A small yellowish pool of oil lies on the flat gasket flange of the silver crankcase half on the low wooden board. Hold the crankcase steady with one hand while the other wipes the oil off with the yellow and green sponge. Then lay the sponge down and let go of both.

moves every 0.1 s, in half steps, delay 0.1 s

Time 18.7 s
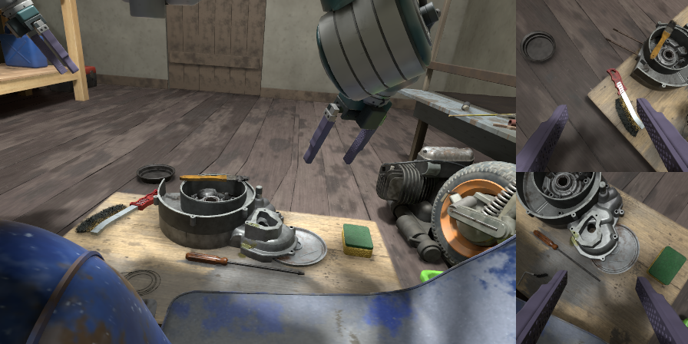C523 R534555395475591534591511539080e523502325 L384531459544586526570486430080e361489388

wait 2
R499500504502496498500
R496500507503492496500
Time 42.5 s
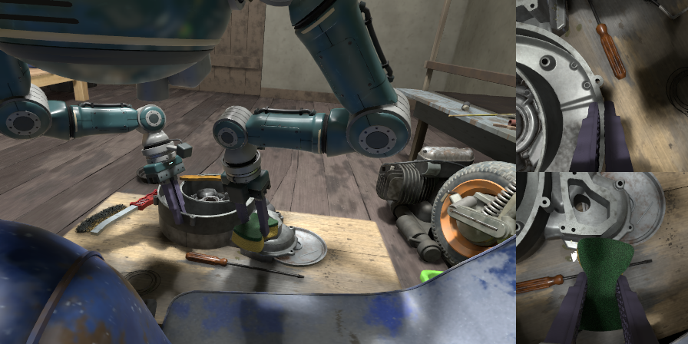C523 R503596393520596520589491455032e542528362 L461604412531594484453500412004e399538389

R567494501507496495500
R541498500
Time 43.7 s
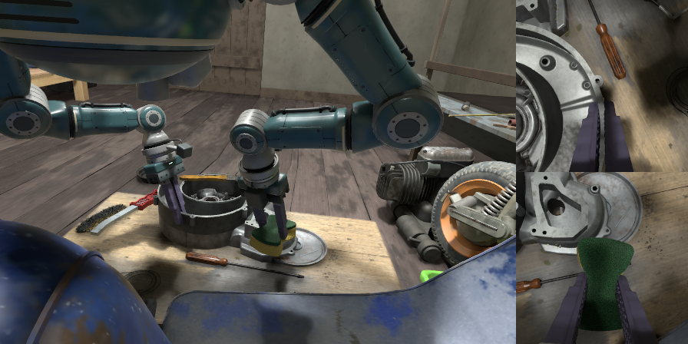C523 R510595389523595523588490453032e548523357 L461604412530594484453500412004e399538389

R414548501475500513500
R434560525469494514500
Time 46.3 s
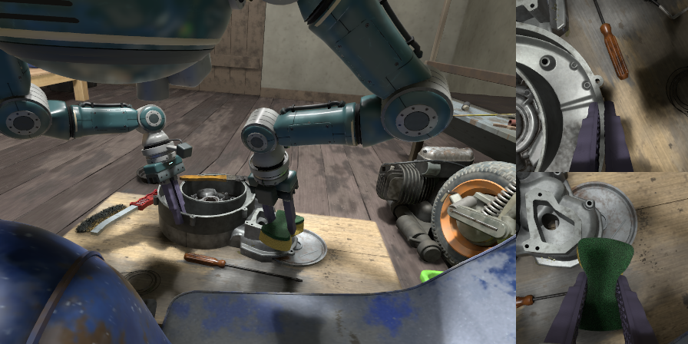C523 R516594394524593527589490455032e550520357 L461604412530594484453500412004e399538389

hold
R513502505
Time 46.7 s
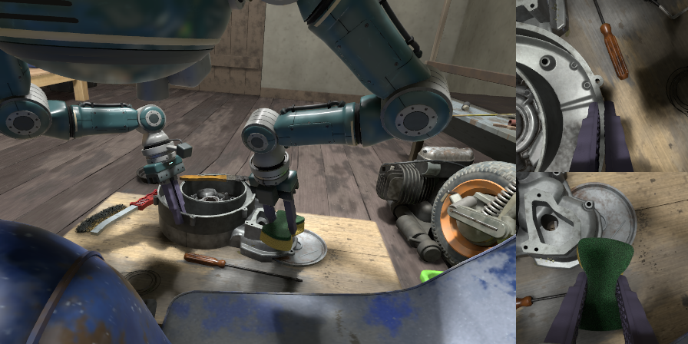C523 R518594395524593527589490455032e550520357 L461604412530594484453500412004e399538389

R570514539
R588516548
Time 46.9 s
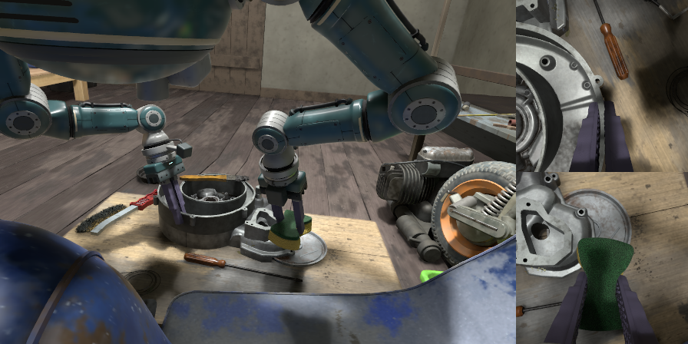C523 R523595397524593527589490455032e552517357 L461604412531594484453500412004e399538389

R594516552502500500500
R598516552
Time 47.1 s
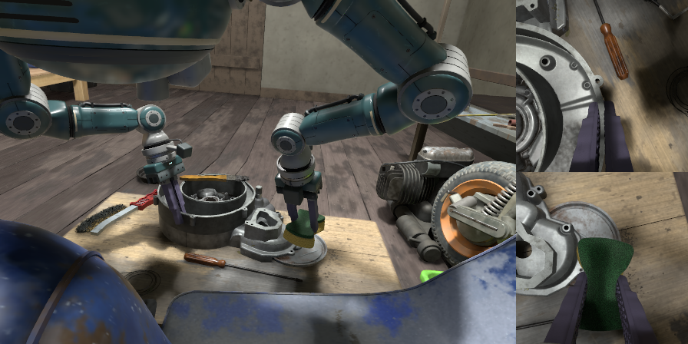C523 R531597402524593527589490455032e555514358 L461604412531594484453500412004e399538389

R598518552
R598518552502498498500
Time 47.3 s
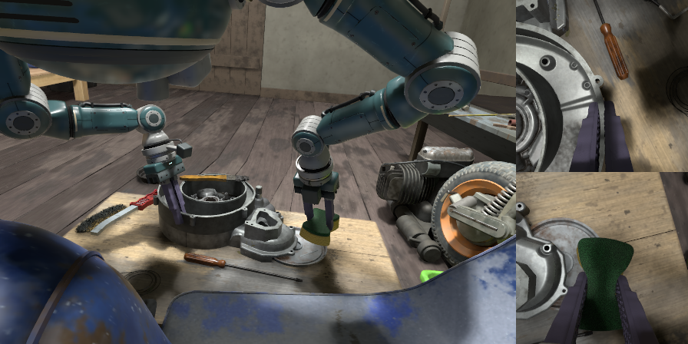C523 R541599407524593528589491455032e557510358 L461604412531594484453500412004e399538389

R598518552
R585524546
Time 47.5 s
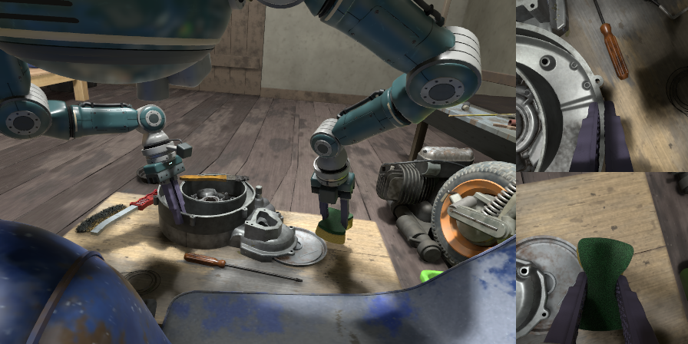C523 R550600413524593529589491455032e557509359 L461604412530594484453500412004e399538389

R570534539
R544548525
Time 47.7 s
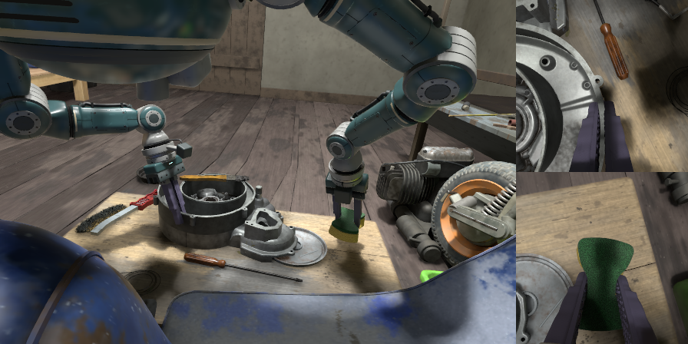C523 R558603417524593529589491456032e557509361 L461604412530594484453500412004e399538389

R523558515
R507554506
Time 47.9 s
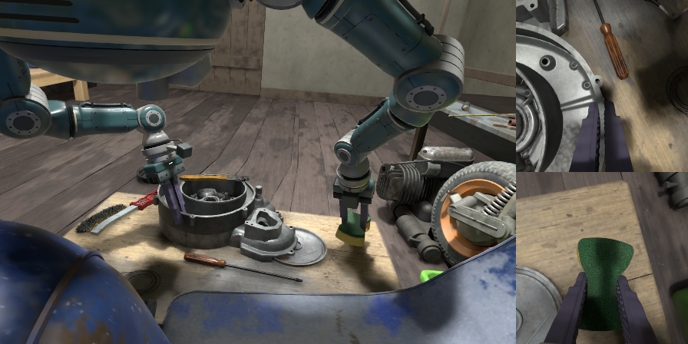C523 R562608420524593529589491456032e555511363 L461604412530594484453500412004e399538389

R502544502500500500540 L500498498500500500525
R502532500500500500540
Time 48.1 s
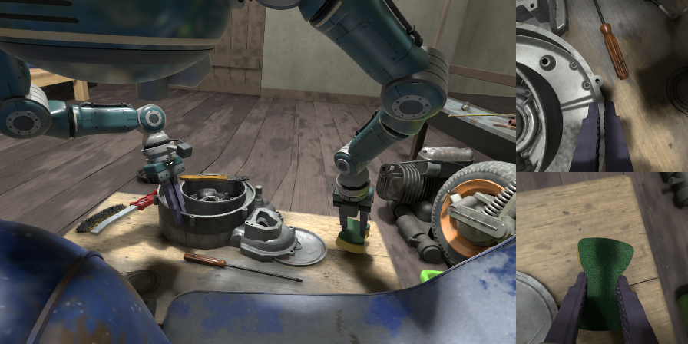C523 R563613420524593529589491456032e553515366 L461604412530594484453500412004e399538389

R502526500500500500540
R500516498500500498540
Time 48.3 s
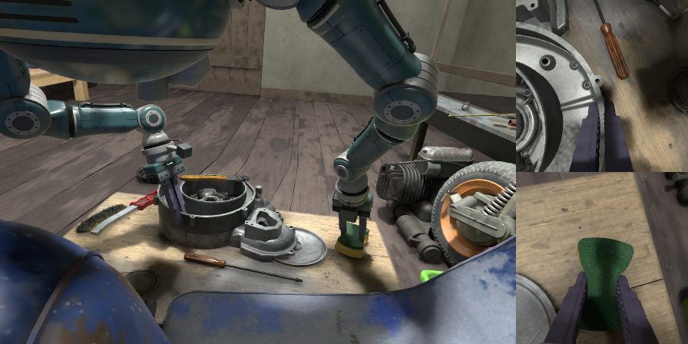C523 R563615421524593529589491456032e551517367 L461604412530594484453500412004e399538389

R500508498500502500540
R500502500500502500529
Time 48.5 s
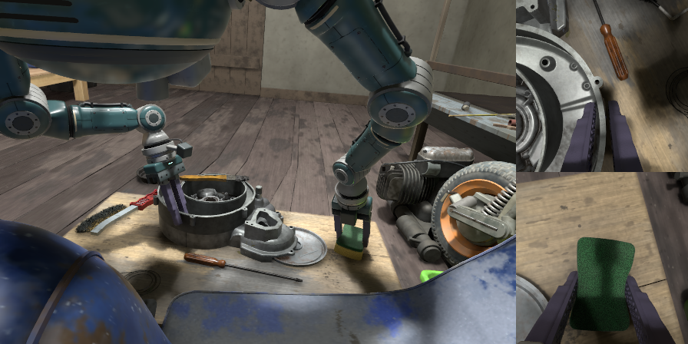C523 R563617420524592529589491456056e549518368 L461604412531594484453500412019e399538389

R502498500500500500500
hold
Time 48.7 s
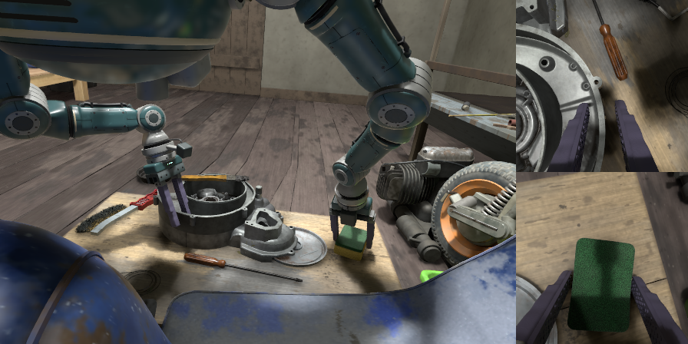C523 R563617420524593529589491455073e549519368 L461604412530594484453500412029e399538389

hold
hold
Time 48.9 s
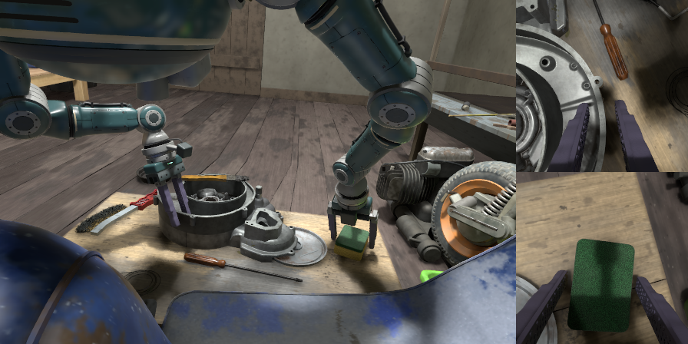C523 R563617420524592529589491455080e549518368 L461604412530594484453500412029e399538389

R495484495 L493484503
R490466490 L488466508
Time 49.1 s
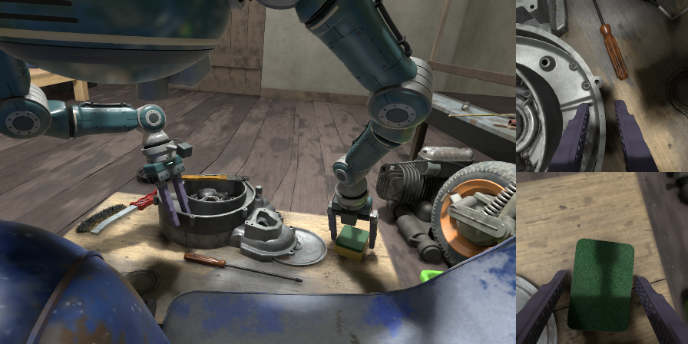C523 R563617420524592529589491455080e549518368 L461604412530594484453500412029e399538389

R483440482 L479438512
R478424475 L475422513
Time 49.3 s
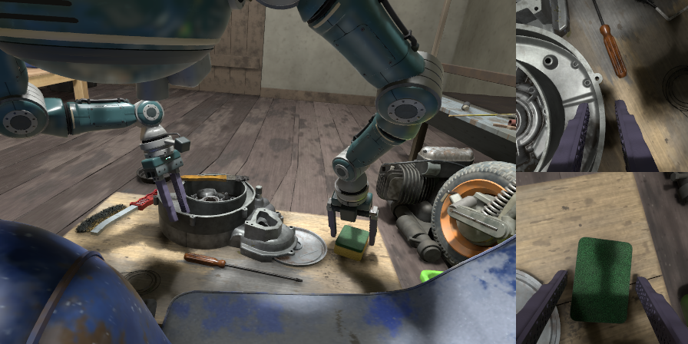C523 R562613419525592529589491455080e551517366 L459600413530594484452500412029e398538389

R480426478 L475426513
R485444483 L482444509e480488518
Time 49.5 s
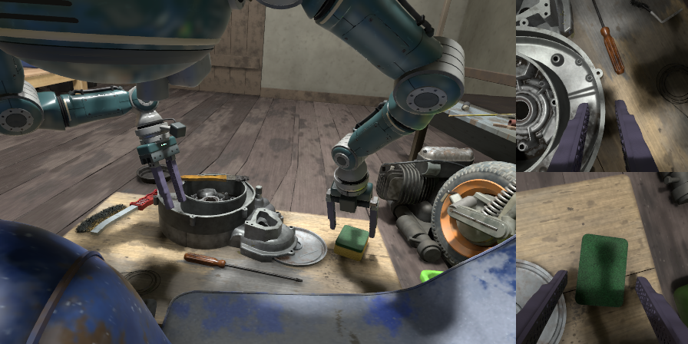C523 R560605417525592529589490455080e555512362 L457592414531594484453500412029e395537390

R492472490 L491470504
hold
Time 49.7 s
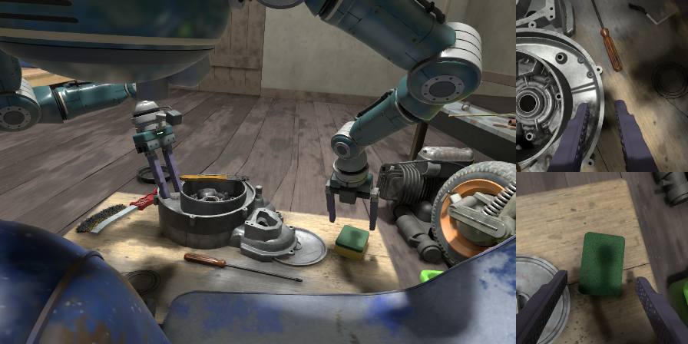C523 R559601415525592529589490455080e558508360 L455588415531594484453500412029e393536391

hold
hold
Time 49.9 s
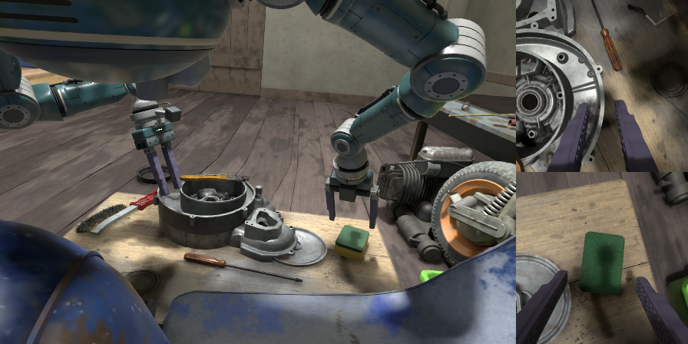C523 R558600415525592529589491455080e558506359 L455587415530594484453500412029e392536392

R500500500 L500500500
hold
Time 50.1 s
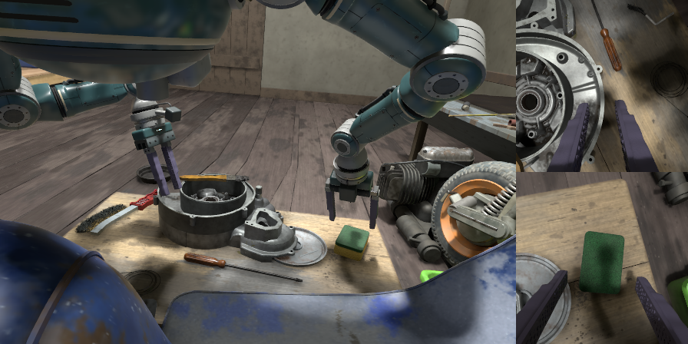C523 R558600415525592529589491455080e558507359 L455587415530594484453500412029e392536392

hold
hold
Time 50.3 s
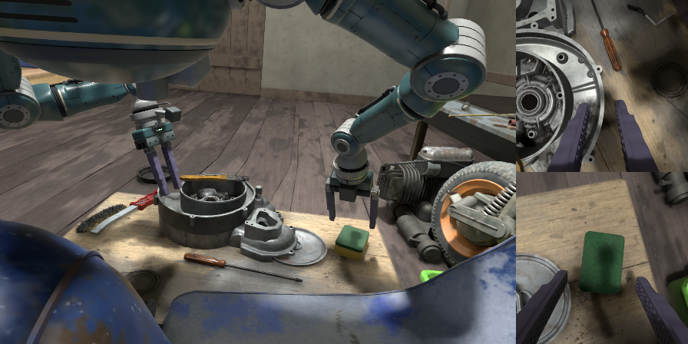C523 R558600415524592529589491455080e558507359 L455587415530594484453500412029e392536392

hold
hold
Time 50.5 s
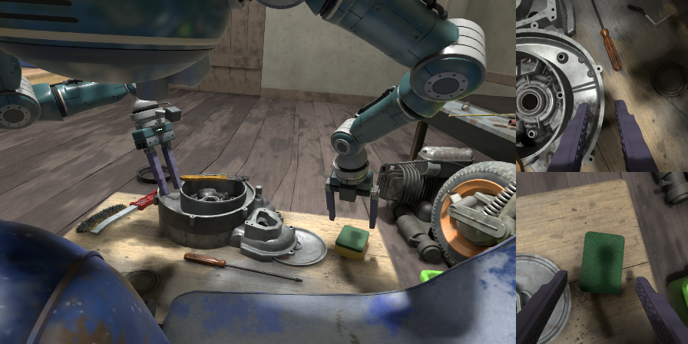C523 R558600415524592529589491455080e558506359 L455587415530594484453500412029e392536392

hold
hold
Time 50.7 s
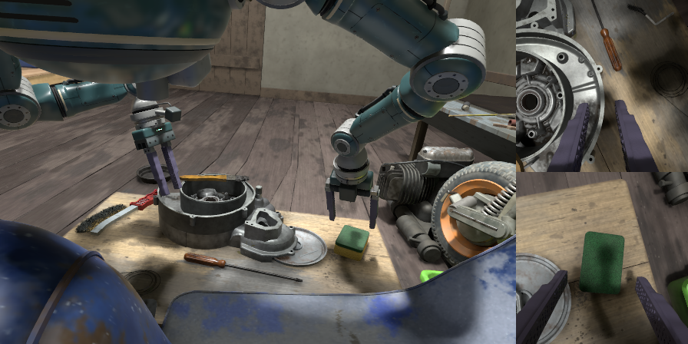C523 R558600415524592529589491455080e558506359 L455587415530594484453500412029e392536392

hold
hold
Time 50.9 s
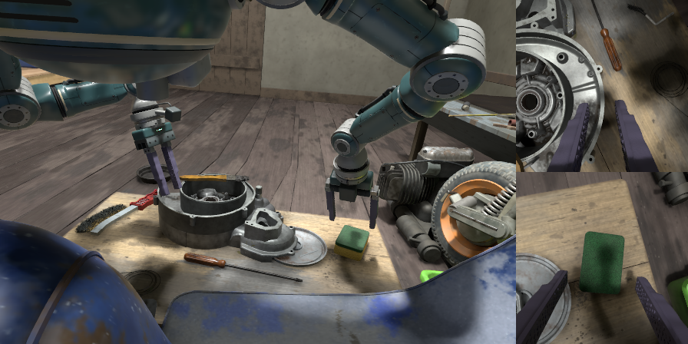C523 R558600415524592529589491455080e558506359 L455587415530594484453500412029e392536392

hold
hold
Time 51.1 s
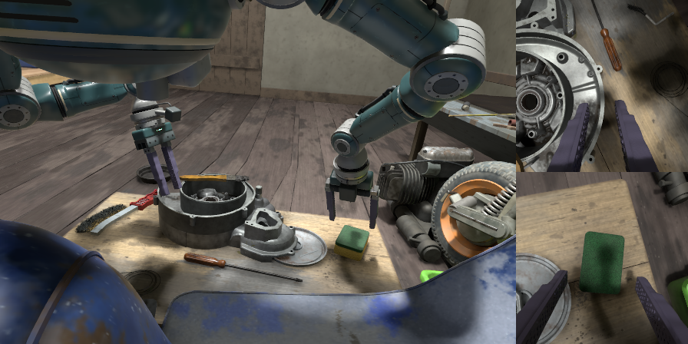C523 R558600415524592529589491455080e558506359 L455587415530594484453500412029e392536392

done
